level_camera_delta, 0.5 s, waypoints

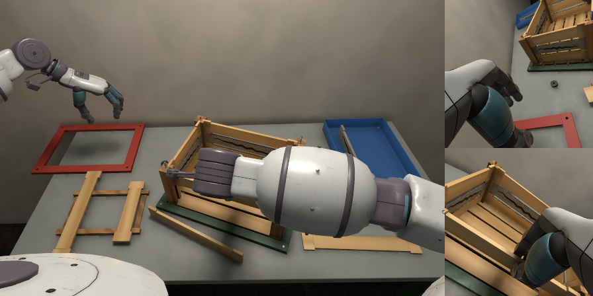R -2 617 451, 2 100 1, 33 -2 95, 3, tips 21 45 153, 29 68 154, 6 67 154. L -408 562 727, 0 100 0, -95 0 -32, 60, tips 22 -18 154, 30 -98 155, 6 -98 155. Base. Camera 764, -2 71 71, 100 3 0

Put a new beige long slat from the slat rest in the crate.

R500567500499500500498t501516495i500489496m500495498 L500500500500500500501t500500500i500500500 B501500500
